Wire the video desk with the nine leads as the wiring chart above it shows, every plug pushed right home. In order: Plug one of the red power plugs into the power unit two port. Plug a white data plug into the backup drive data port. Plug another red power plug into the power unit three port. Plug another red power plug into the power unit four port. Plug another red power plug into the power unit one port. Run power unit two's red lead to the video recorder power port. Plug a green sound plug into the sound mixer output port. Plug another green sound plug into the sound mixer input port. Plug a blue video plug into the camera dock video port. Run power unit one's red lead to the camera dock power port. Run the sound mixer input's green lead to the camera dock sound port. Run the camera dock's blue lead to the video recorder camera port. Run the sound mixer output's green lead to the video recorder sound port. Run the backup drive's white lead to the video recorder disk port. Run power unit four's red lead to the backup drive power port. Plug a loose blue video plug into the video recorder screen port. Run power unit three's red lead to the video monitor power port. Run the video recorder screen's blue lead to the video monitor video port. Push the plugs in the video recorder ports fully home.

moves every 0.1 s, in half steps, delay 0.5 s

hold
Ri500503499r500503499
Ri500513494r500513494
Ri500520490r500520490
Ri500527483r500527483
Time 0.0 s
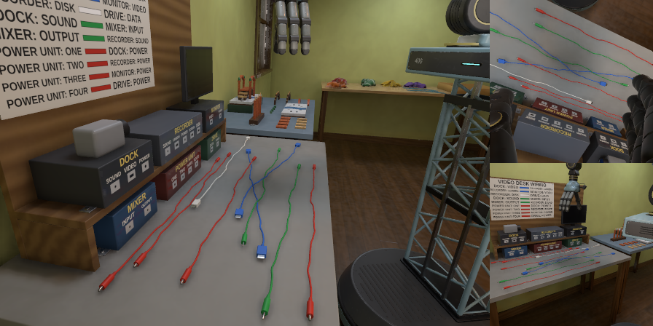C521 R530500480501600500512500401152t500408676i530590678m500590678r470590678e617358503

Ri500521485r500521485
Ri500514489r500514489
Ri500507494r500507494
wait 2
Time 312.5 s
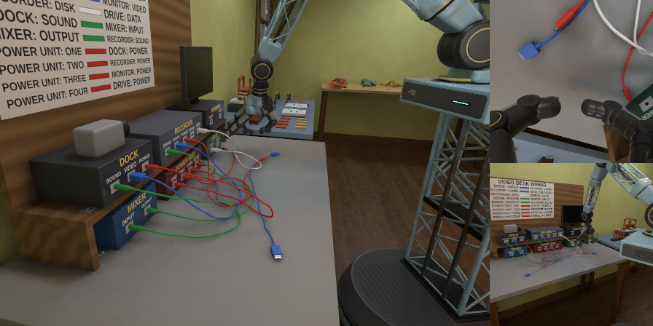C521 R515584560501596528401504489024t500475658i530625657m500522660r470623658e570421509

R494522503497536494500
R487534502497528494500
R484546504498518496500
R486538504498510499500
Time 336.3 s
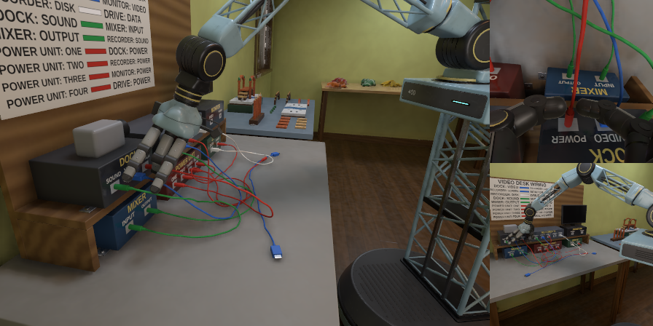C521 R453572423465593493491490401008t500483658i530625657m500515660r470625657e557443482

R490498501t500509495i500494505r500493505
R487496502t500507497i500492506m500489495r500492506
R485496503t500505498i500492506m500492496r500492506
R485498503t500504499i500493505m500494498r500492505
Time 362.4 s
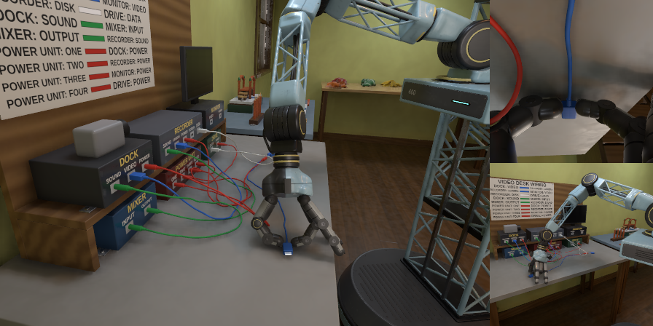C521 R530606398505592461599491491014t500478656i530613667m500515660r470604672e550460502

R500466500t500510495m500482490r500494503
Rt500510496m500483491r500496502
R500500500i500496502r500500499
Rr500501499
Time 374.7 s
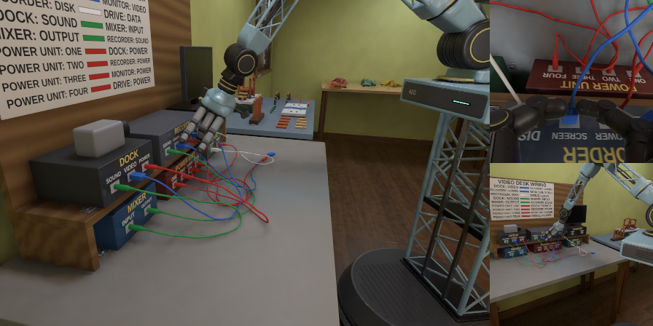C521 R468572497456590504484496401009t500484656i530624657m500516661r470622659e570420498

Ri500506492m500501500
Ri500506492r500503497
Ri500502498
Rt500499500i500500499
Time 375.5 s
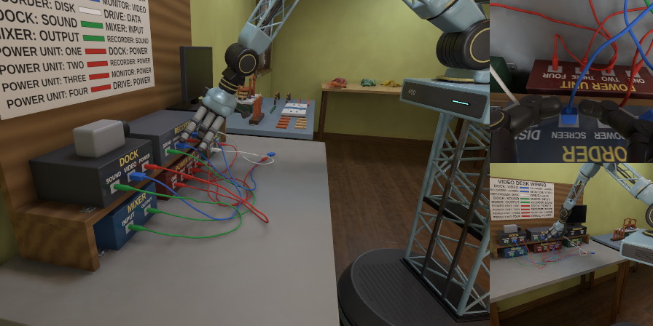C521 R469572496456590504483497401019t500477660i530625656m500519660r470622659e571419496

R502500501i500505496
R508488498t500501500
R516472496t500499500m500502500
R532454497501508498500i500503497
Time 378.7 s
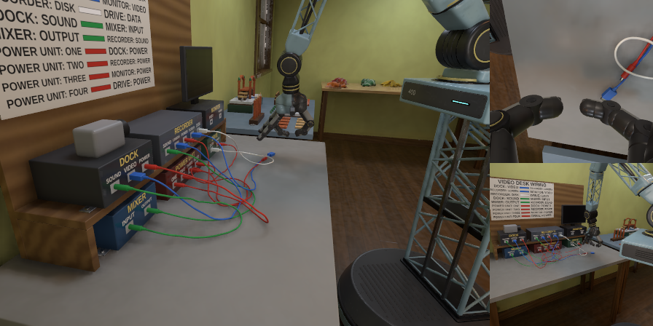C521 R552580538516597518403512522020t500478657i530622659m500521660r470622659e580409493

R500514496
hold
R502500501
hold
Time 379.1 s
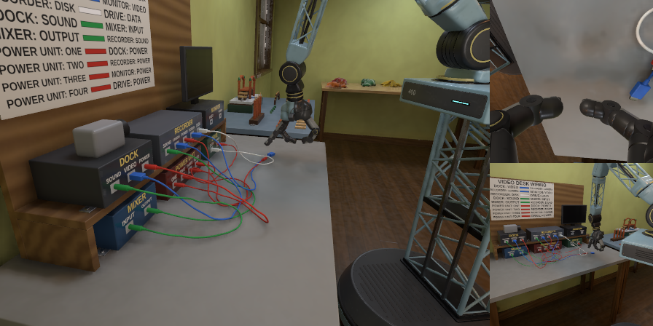C521 R558588540519598511410513541020t500478657i530622659m500521660r470622659e576413499

hold
R477510503
R457524503
R457532494
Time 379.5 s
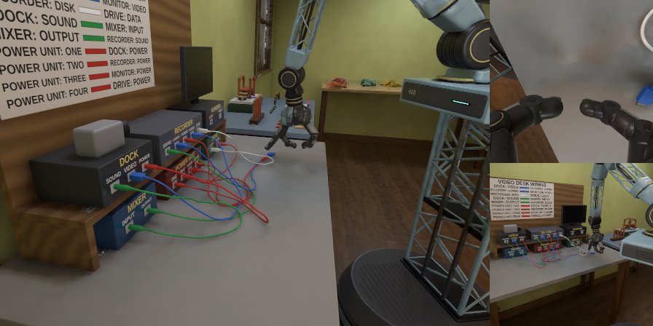C521 R558592539520597510411514544020t500478657i530622659m500521660r470622659e573416501

R471530481
R481518464
R484508447
R484502440
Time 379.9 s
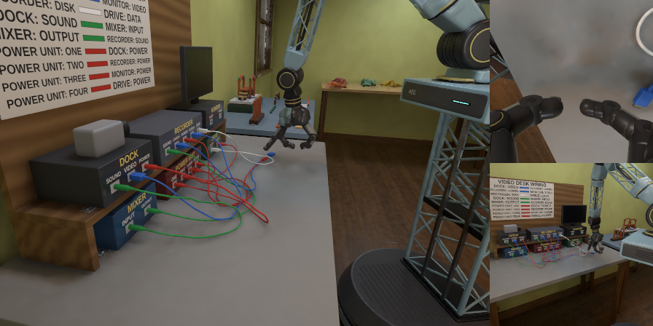C521 R553594539520597510411514544020t500478657i530622659m500521660r470622659e570419501

R484500440
R482500443
R481498445e503502458
R482492451e506498462
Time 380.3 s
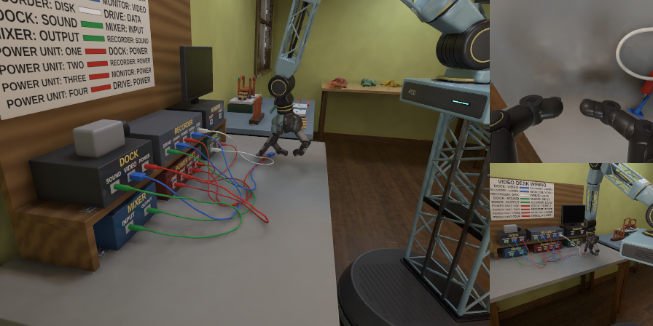C521 R548598533520597510412514544020t500478657i530622659m500521660r470622659e567424496

R484484463e510490471
R497466494e520474493
R511452525e527462513
R525466558e519470539
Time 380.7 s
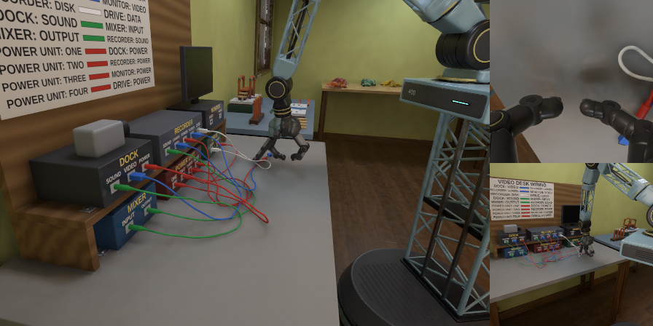C521 R545598522520597510411514544020t500478657i530622659m500521660r470622659e567424489

R533492579e505488556
R533508583e496500560
R527504570e496500551
R518502540e499500530
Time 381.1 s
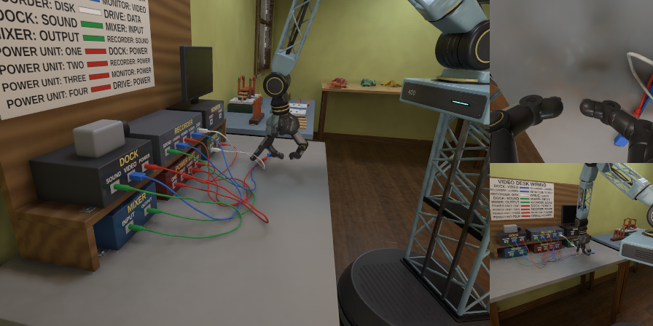C521 R544592518520597510411513544020t500478657i530622659m500521660r470622659e571420484

R506502513500500500500e500500509
R500500500e500500496
hold
hold
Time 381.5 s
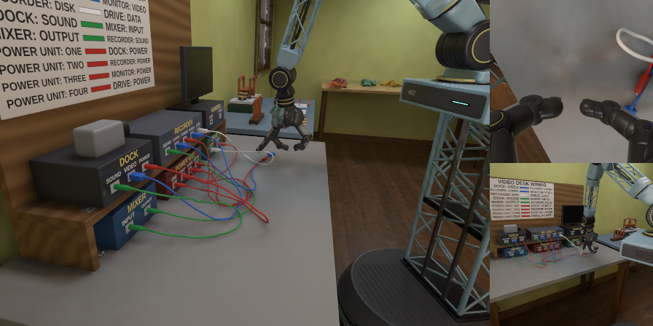C521 R549591532520598509411514544020t500478657i530622659m500521660r470622659e572418493

R498520499
R499538497
R508538493
R518524489
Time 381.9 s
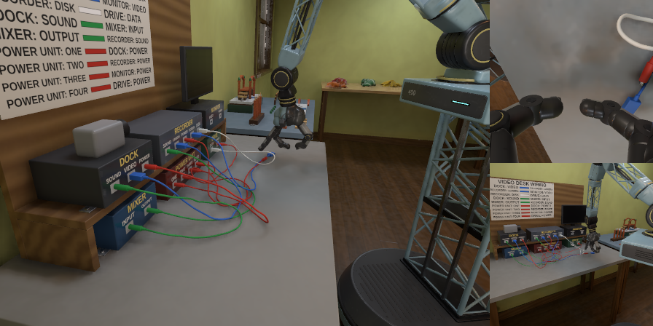C521 R551591536520598509411514544020t500478657i530622659m500521660r470622659e572418497

R529510489
R535504488
R537500487i500502498
R536498486
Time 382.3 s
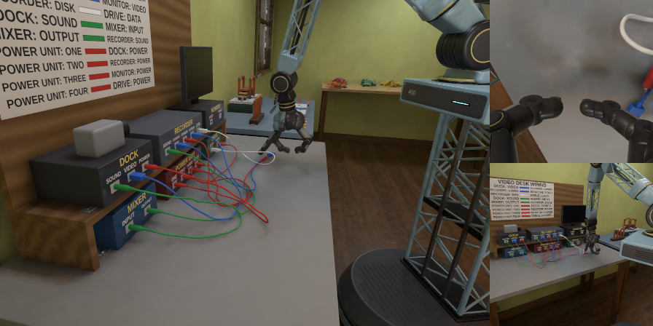C521 R551597535520597509411514544020t500478657i530622659m500521660r470622659e569421497

R527488490503500502500i500503497
R513480498510500503500i500504496
R482474503516504504500i500504496e511490437
R452476507522510506500e503506419
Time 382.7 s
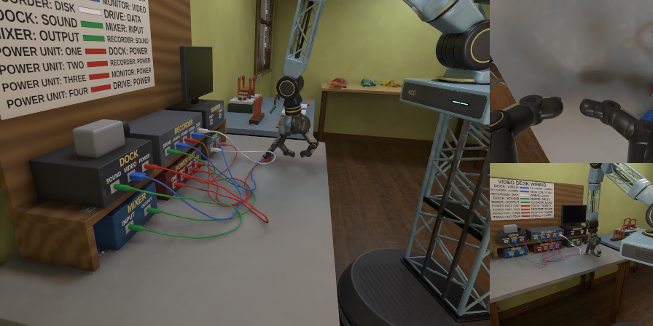C521 R558599532520598510411514544020t500478657i530623659m500521660r470622659e569421497

R427490507522516506500
R416506503520520505500
R409514501520522502500
R412514501520522502500
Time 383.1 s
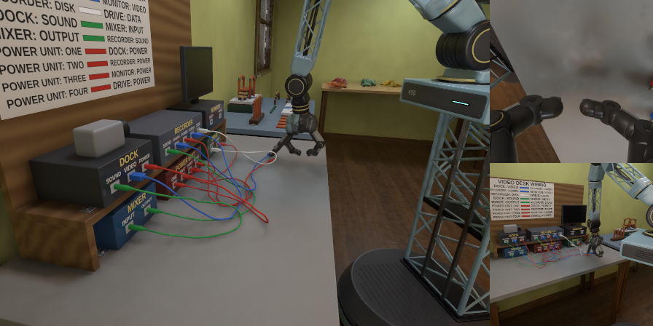C521 R561596532518597514411510545020t500478657i530622659m500521660r470622659e571419493

R420512498519520504500
R433512501516516504500
R461508501511508501500
R486502501
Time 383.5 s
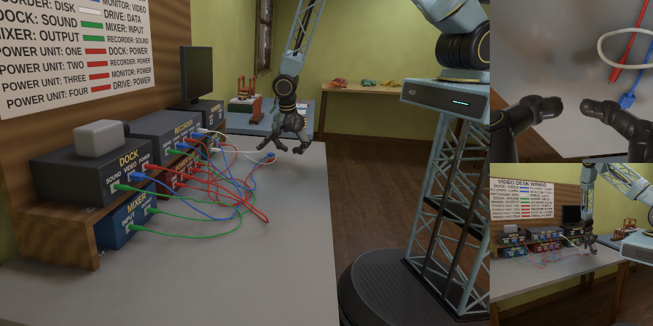C521 R543595533518595527419498558020t500478657i530622659m500521660r470622659e568427473

hold
R500498500499500502500
hold
R500504500
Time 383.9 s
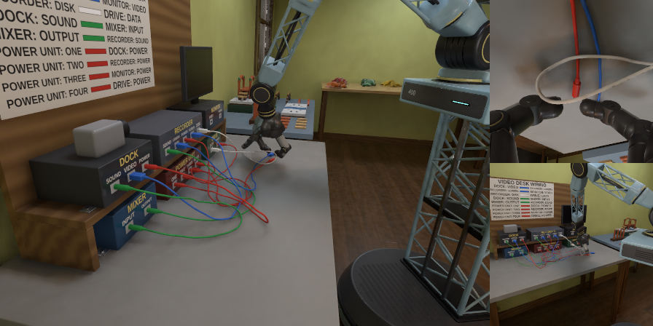C521 R530597533520592535426491567020t500478657i530622659m500521660r470622659e564439462

R498520503
R494538506
R493542505
R496536502
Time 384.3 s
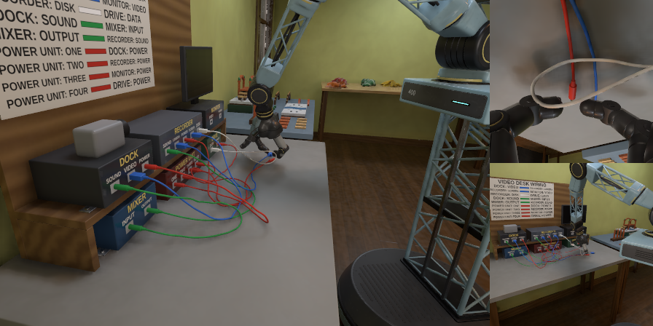C521 R529597533520592535427490567020t500478657i530622659m500521660r470622659e564439462

R500522500
R500512500t500501500i500502498m500498500r500502498
R499510502t500503502m500495500
R497512501
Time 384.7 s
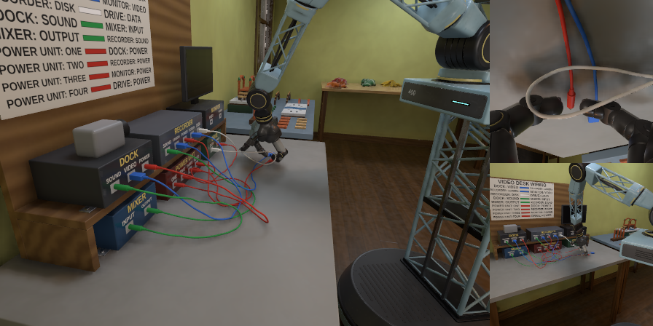C521 R529602534520592535426490567020t500478657i530622659m500521660r470622659e562442463

Ri500503497m500495500
Rt500501503m500495500
Rt500501502m500501500
hold
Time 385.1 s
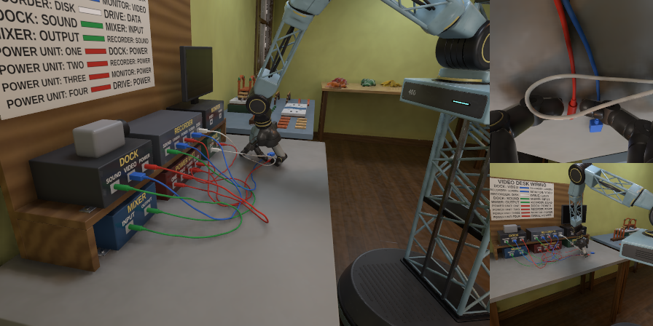C521 R529605534520592534426491567016t500479655i530621660m500519660r470622660e560446464

Rt500502502
hold
Rt500502503
Rt500502503
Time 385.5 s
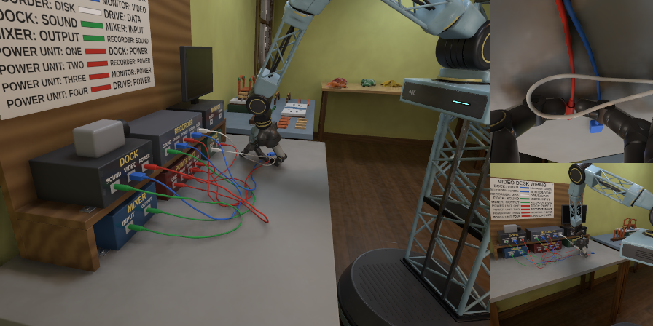C521 R529605534520592534426491567009t500482655i530621660m500514660r470621660e560446464

hold
Rt500501503
Rt500501503
Rt500501503
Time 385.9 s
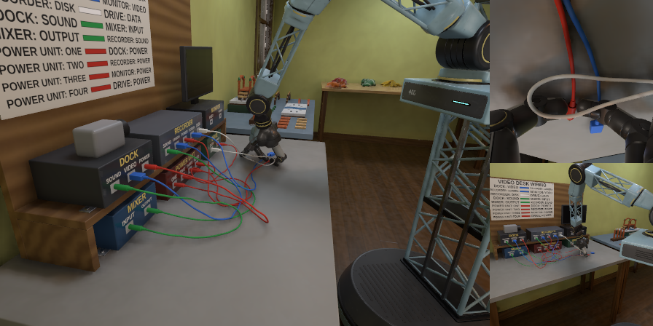C521 R529605534520592534426491567009t500484655i530621660m500516660r470621660e560446464

Rt500498503
Rt500503499i500502498m500489495r500501499
Rt500509495i500498501m500479487r500498502
R498508503t500515492i500495504m500472481r500494505
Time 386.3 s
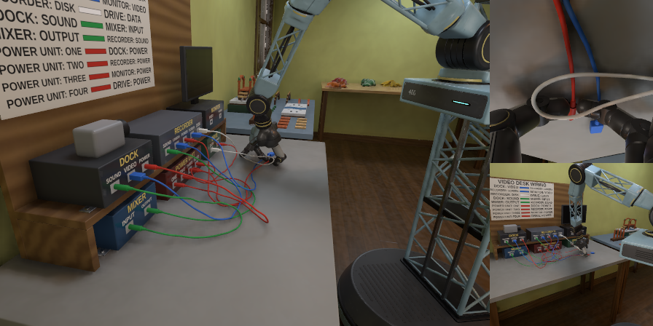C521 R529605534520592534427491567007t500486655i530621660m500516660r470621660e560446464

R498502503t500515492i500492506m500472481r500492506
R501496503t500516491i500492506r500492506
R508494507t500517490i500492506m500471480r500494505
R515490513t500518489m500471480r500493504
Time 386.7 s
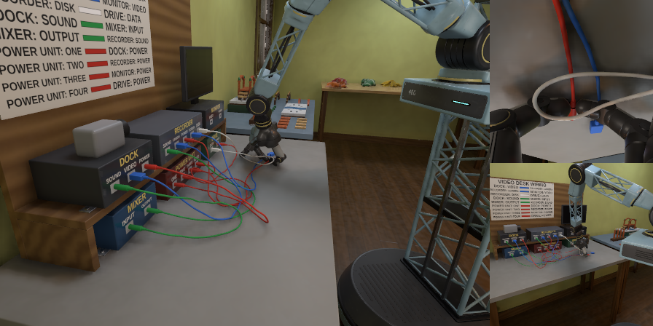C521 R529605534520592534426491567005t500486655i530621661m500515659r470621661e560446464

R519484520i500496503r500496503
R519474523
R513462514t500517489i500499501m500474483r500502499
R506456506t500513492i500497502m500479488r500499501
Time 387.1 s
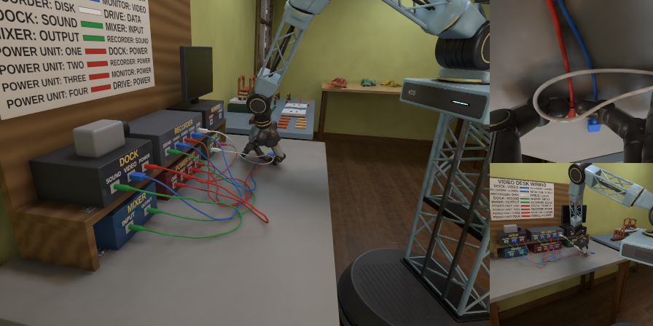C521 R528605535518592535427489567005t500486657i530614666m500514660r470612667e560445463

R500470500t500510494m500484491
Ri500499501m500485491r500499500
Ri500501499r500502499
R500500500
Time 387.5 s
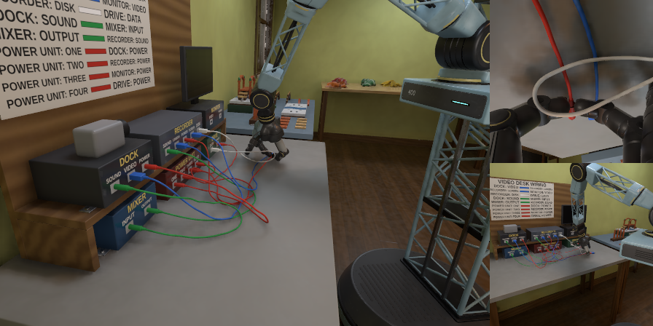C521 R532600538519592535426490567004t500486658i530608670m500513660r470607671e561442465

hold
R501500505
R504498521500496500500i500505497r500503498
R509496540500494500500
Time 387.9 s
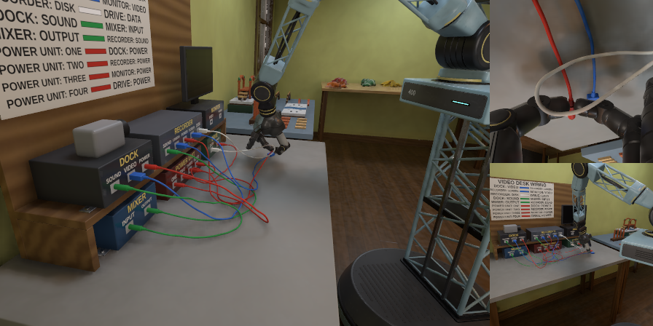C521 R532595539520592535427490567004t500486658i530605673m500513660r470602674e564437465

R514494556500492500500m500484490r500503498
R516492564500490500500
R516492564500490500500t500512492m500481488
R516492564500490500500t500514491i500501499m500478486
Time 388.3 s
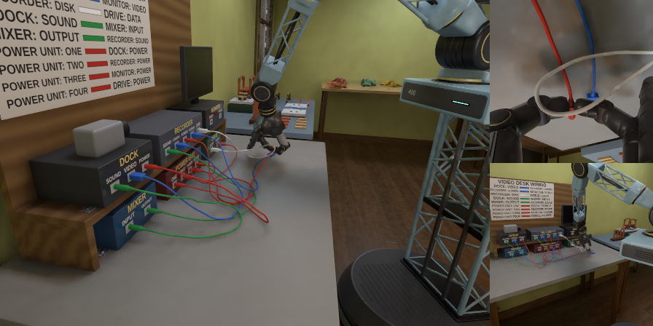C521 R532595540519592535426490566004t500486658i530603674m500513660r470605672e564437466

R516494564502490501500t500516489m500476483
R515492566502490501500t500518488m500473481
R516492564500490500500t500520486m500471478
R514492563500490500500
